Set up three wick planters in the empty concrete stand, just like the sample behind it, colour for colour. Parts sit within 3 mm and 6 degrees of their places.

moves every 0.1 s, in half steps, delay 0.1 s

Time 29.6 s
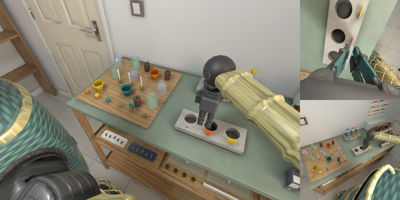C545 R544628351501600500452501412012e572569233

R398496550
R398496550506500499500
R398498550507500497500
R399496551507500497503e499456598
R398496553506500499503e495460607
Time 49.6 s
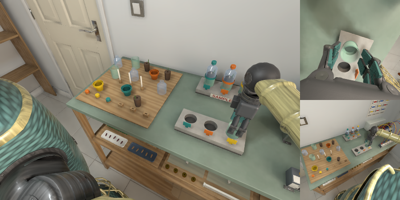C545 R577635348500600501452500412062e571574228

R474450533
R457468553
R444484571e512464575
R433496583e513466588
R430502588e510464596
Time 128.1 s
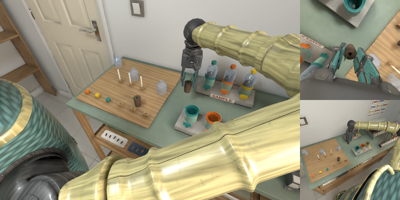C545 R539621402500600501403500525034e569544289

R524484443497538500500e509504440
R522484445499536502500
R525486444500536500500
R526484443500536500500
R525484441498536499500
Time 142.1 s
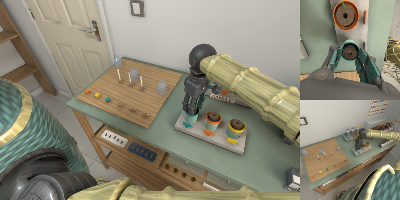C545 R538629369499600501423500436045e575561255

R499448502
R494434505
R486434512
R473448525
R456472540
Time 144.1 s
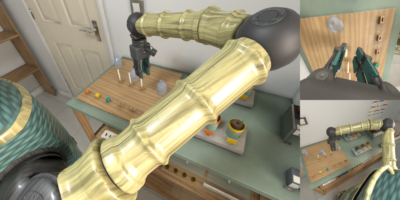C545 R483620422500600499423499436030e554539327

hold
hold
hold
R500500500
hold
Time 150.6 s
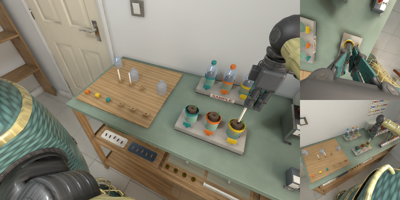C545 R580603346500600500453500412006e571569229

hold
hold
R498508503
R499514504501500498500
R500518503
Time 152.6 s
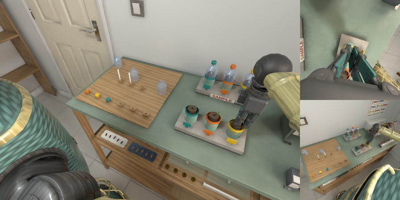C545 R580627347500600501453501412006e571575227

R500498500500500500508
hold
hold
hold
R497494500
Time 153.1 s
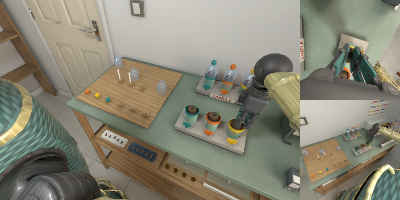C545 R581627347500600501453501412015e571575227

R497484500
R499466502
R498444503
R489436509e502486511
R476442517
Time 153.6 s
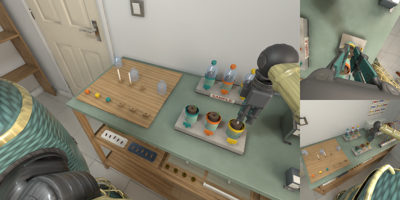C545 R580618347500600501453501412015e571573227

R458462531
R438480549
R422496560500500500503
R413502566
R412502567500500500504
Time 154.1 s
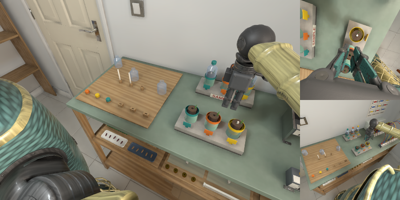C545 R568612357501600501453501412015e573566237

R411504569e508470577
R411504569e505472585
R411504569e501468587
R409502568502500501504e496466591
R409502568e494468591
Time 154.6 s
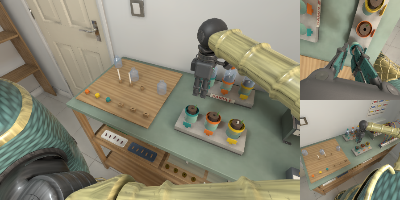C545 R542613377501600500453500412022e574557259

R411502569e491470592
R411502569e486472598
R411504569502500501504
R411504569
R411502569
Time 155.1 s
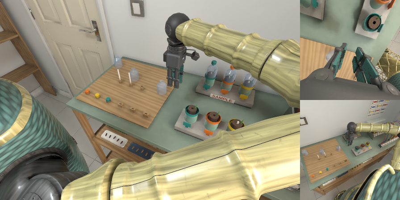C545 R518614395501600500453500412027e571548285

R411502569
R411502569e465484600
R411504569e461488600
R411504569e456488599
R411502569e451488595
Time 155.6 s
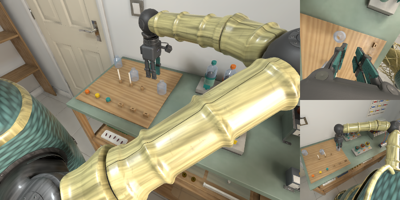C545 R495615414501600500453500412027e562542312

R411504569e448490593
R414510569e446498592
R422518560
R435526549
R453524538
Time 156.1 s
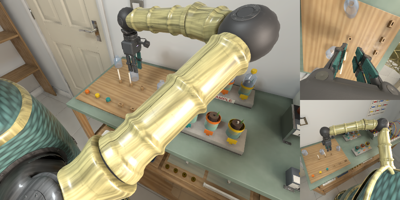C545 R473618431501600500453500412027e548540338

R471518523
R485510511
R495504504
R499500502500500500500
hold
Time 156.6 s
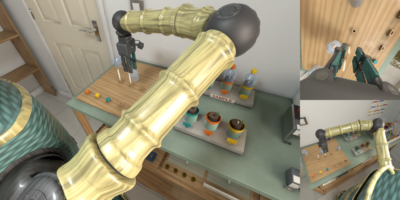C545 R467621436500600500453500412027e543542346

hold
hold
hold
hold
hold
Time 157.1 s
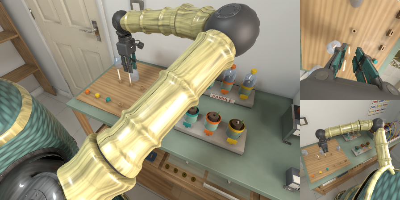C545 R467621436501600500453500412027e543542346

R500506500
R503516500
R502526501499500502500
R500532500
R500528500
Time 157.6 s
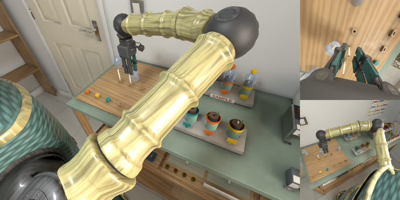C545 R467625436500600500452500412027e544543346

R498518499
R498508499
hold
hold
R500500500500500500479
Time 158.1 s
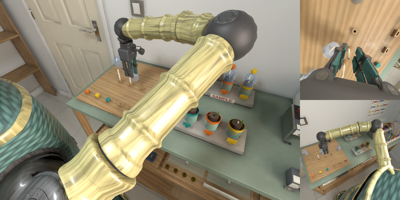C545 R467629436500600500453500412027e544545347

hold
hold
hold
hold
hold
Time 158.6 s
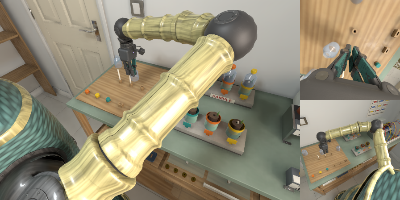C545 R467629436500600500453500412007e544545347

hold
hold
hold
hold
hold
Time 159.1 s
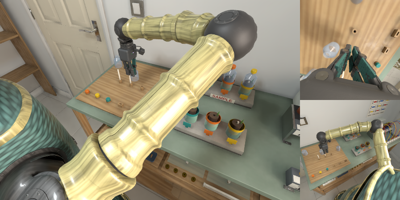C545 R467629436500600500453500412007e544545347

R501500498
hold
hold
hold
R498490499
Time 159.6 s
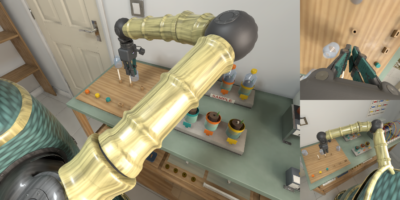C545 R468629435500600500452500412007e544545347

R498480499
R500468500
R500462500
R505452496
R514444488
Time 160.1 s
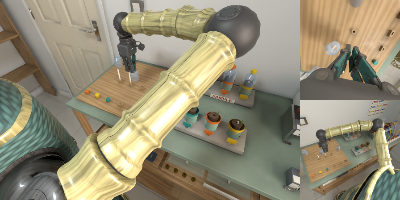C545 R468622435500600500453500412007e544543346

R533450472
R553462457
R570472444
R578476436
R581480432e554508408
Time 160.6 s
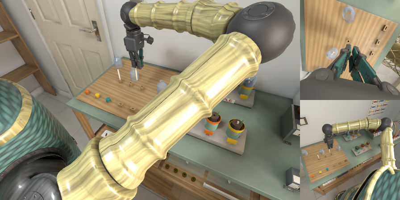C545 R480611425500600500453500412007e551538332

R582480431e550510406
R583480432e546510405
R582478433e542512404
R581478432
R583480432
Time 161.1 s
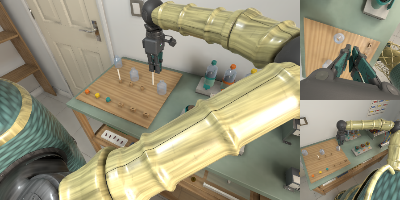C545 R502605406499600500453500412007e564540306

R583480432
R582478433
R579478434
R581478432
R582478433e515530410
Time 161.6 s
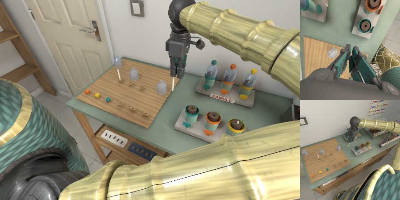C545 R524600388499600500453500412007e570545280

R583478432
R583484432
R582488433
R581504435
R576522439
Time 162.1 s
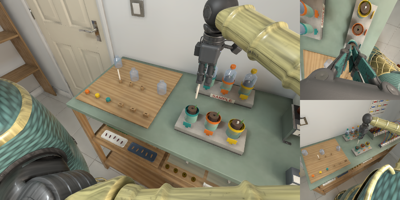C545 R546595369499600501453500412007e573553255

R564532448
R552532458
R535522471
R519512484
R507506493e502514494
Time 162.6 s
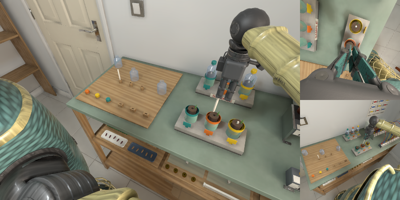C545 R561602358499600500453500412007e573562240

hold
hold
hold
hold
hold
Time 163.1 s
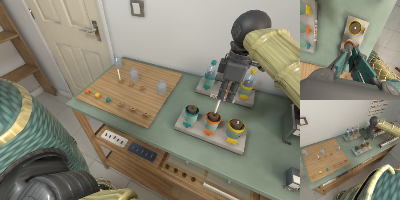C545 R561603357500600500453500412007e573564239

hold
hold
hold
R497506500
R497514500
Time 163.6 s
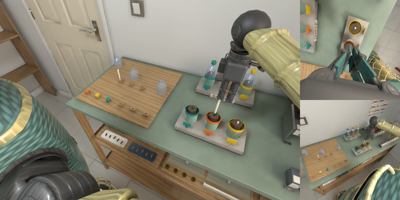C545 R561603357500600500453500412007e573564239

R497518500
R497518500
R498518499
R500524500
R500536500501500498500
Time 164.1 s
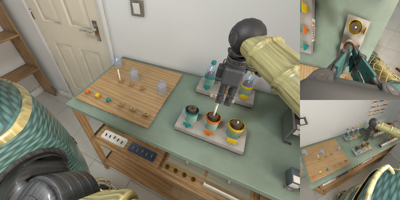C545 R561608357500600500453500412007e573565239

R499548502
R498556499
R498558499
R498548499
R497538500
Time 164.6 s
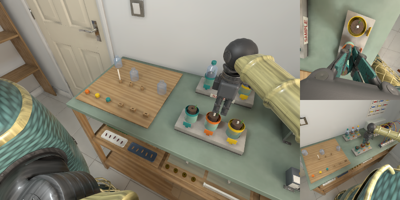C545 R561622357500600500453500412007e574569238

R497526500
R499514502
hold
hold
R497500500
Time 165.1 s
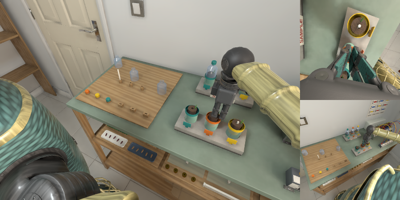C545 R561627357501600500453500412007e574570238

hold
hold
hold
R500498500500500500508
hold
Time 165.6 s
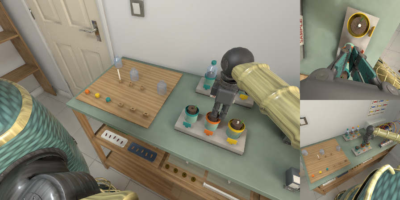C545 R561627357501600500453501412007e574570238

hold
hold
R497494500
R497484500
R497468500
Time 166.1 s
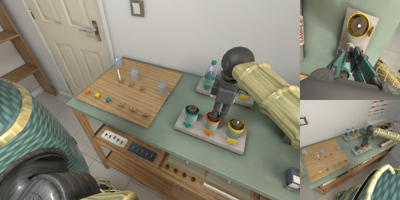C545 R561626357500600500453500412015e574570238

R499446502
R490438507
R478442516
R461460531e504476540
R442480547e506474561
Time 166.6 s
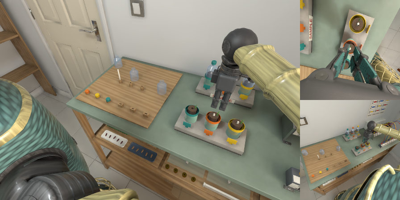C545 R558613359501600501453501412015e573565240

R425496560e506470573
R416502565
R413502566500500500504
R413502566
R412502567502500501504
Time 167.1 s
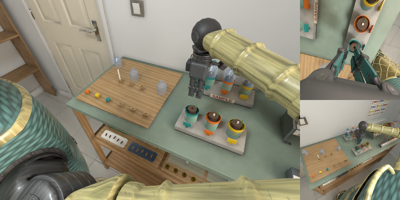C545 R540612374501600500453500412017e574557259

R412502567e490472596
R412502567e486476598
R412504567e482476600
R412504567502498501504
R414502569
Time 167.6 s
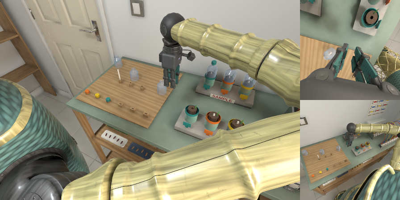C545 R517613392501600499452500412021e571548286

R414502569
R412504567
R412504567502502501503e460486597
R414504569e458492596
R415502567502500501500
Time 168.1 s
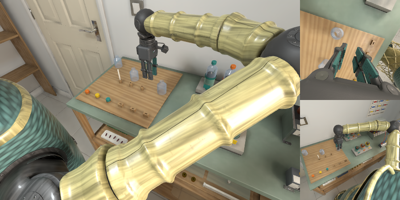C545 R493614410501600499453500412028e562542313

R415502567
R412504567
R412504567
R415506567
R418510567
